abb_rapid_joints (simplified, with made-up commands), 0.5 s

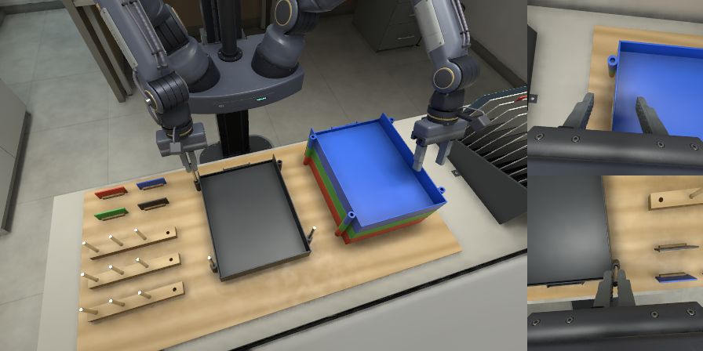R joints -10 25 -9 120 -34 30 30, 422 -206 133, 17 0 -98, -1 -100 0, 6. L joints 18 34 -1 83 -15 34 -12, 599 392 171, 42 0 -91, 1 -100 0, 60. Torso joints 587. Base. Camera 861 -147 749, -50 17 -85, 28 96 3
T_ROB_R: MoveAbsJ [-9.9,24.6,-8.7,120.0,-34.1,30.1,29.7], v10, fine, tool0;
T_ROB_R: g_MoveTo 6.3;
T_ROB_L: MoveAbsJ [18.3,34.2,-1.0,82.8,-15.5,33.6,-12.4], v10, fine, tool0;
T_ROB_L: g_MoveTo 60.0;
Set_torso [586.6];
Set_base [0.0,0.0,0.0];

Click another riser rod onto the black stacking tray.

T_ROB_R: MoveAbsJ [-9.8,26.5,-9.6,120.3,-35.1,27.8,30.5], v20, fine, tool0;
T_ROB_R: g_MoveTo 0.3;
Set_base [0.1,0.1,0.0];
